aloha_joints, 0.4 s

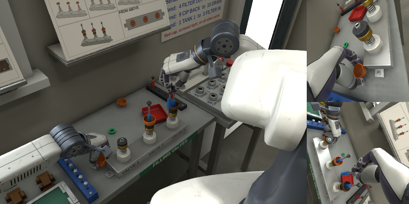R joints 84 21 -57 98 80 -77 -8, 533 48 1053, 24 6 -97, 20 97 11, 0, tips 15 41 124, 24 51 125, 6 53 125, -10 42 60, -21 40 54. L joints 63 81 -75 128 60 -51 33, 460 289 826, 0 0 -100, -93 37 0, 36, tips 14 -20 124, 24 -71 125, 6 -72 125, -10 -42 56, -22 -42 51. Torso joints 589. Base. Camera -88 152 1484, 79 -6 -61, -8 -100 0
[1.102, 1.417, -1.311, 2.230, 1.051, -0.883, 0.573, 0.38, 0.014, -0.020, 0.124, 0.024, -0.071, 0.125, 0.006, -0.072, 0.125, -0.010, -0.042, 0.056, -0.022, -0.042, 0.051, 1.474, 0.360, -0.999, 1.717, 1.396, -1.347, -0.135, 0.00, 0.015, 0.041, 0.124, 0.024, 0.051, 0.125, 0.006, 0.053, 0.125, -0.010, 0.042, 0.060, -0.021, 0.040, 0.054, 0.589, 0.000, 0.000, 0.000]

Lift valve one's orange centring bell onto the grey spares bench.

[1.101, 1.415, -1.312, 2.232, 1.050, -0.884, 0.575, 0.57, 0.015, -0.011, 0.124, 0.024, -0.081, 0.125, 0.006, -0.081, 0.125, -0.009, -0.039, 0.059, -0.021, -0.039, 0.054, 1.474, 0.360, -0.999, 1.717, 1.397, -1.347, -0.135, 0.00, 0.016, 0.045, 0.123, 0.023, 0.049, 0.125, 0.006, 0.051, 0.124, -0.010, 0.042, 0.059, -0.021, 0.040, 0.054, 0.589, 0.000, 0.000, 0.000]
